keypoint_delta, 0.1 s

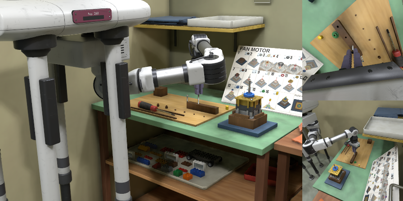R 204 432 1685, 0 100 -1, -90 0 -44, 8. Base. Camera 1309, -1 27 96, 100 2 0

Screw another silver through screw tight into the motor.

R511462481491501500509501502 B500500500
